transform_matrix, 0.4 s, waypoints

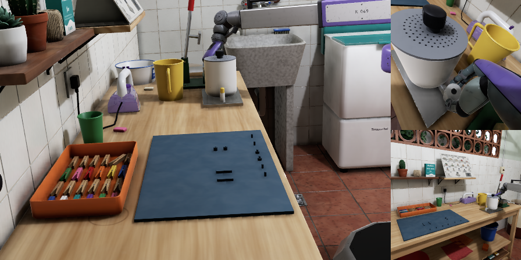R 437 -664 79, -16 26 -95, 98 -3 -17, 30, tips 14 23 122, 24 68 123, 6 69 123, -8 31 77, -18 32 69. Base. Camera 1528 1010 513, -47 -82 -32, -86 51 -6
matrix: 0.072 0.984 -0.160 0.437 0.964 -0.027 0.264 -0.664 0.256 -0.173 -0.951 0.079; gripper: 0.030; thumb: 0.014 0.023 0.122; index: 0.024 0.068 0.123; middle: 0.006 0.069 0.123; ring: -0.008 0.031 0.077; little: -0.018 0.032 0.069
base: 0.000 0.000 0.000

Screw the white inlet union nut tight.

matrix: 0.375 0.925 -0.068 0.436 0.890 -0.339 0.304 -0.663 0.258 -0.174 -0.950 0.078; gripper: 0.014; thumb: 0.017 0.046 0.114; index: 0.023 0.053 0.120; middle: 0.005 0.059 0.119; ring: -0.008 0.029 0.071; little: -0.016 0.030 0.062
